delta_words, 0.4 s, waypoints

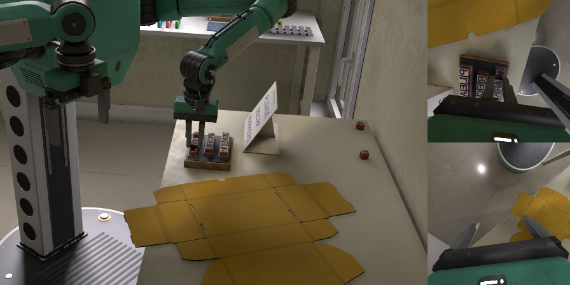R -224 480 946, 0 100 0, 59 0 81, 110. L -12 696 1315, -1 100 -1, -100 -1 8, 19. Base. Camera 754, 3 47 88, 100 -6 0

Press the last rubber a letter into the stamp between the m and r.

R right 1 near 1 tipaway 0 L up 9 tipnear 1 tipleft 1 close 19
